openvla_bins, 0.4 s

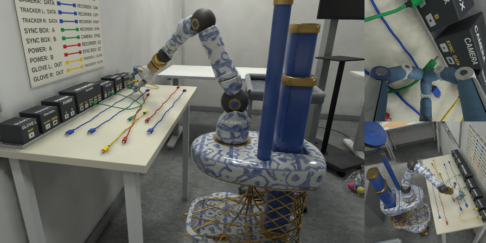R -264 -178 1390, -72 59 37, -16 -65 74, 1, tips 0 -11 133, 5 2 131, -7 6 132. Base. Camera 1156, 1 -94 -35

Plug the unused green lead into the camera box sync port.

121 128 131 127 135 123 0 128 128 128 129 129 129 127 129 129 128 128 128
